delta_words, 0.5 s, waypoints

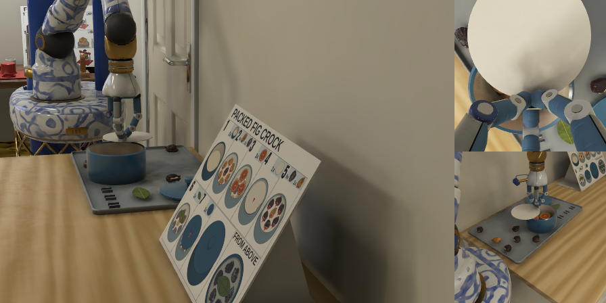R -251 425 1799, -1 100 1, 79 1 -61, 0, tips 0 -5 147, 6 4 147, -8 6 147. Base. Camera 1341, 0 25 97, 100 -1 0

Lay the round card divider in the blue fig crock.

R left 15 down 1 near 13 ccw 21t500511495i488493492m513491492 B500500500
